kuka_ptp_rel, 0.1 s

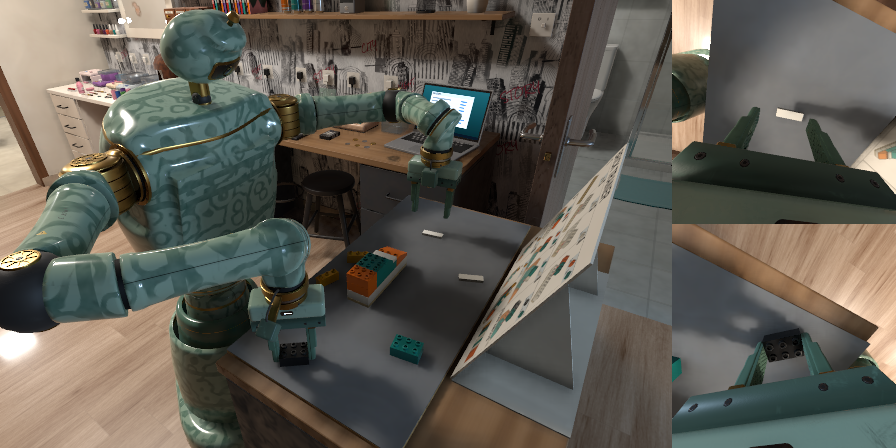R joints 107 45 -95 107 -122 104 80, 508 -200 27, -1 0 -100, -77 -63 1, 47. L joints 103 53 -82 102 132 -120 7, 527 278 73, -1 0 -100, 99 13 -1, 66. Torso joints 209. Base. Camera 856 -522 544, -52 68 -51, 81 59 -5

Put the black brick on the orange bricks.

R: PTP_REL {A1 1.40, A2 -0.14, A3 0.37, A4 -0.26, A5 0.71, A6 1.44, A7 -0.36}
R: GRIP(36.6)
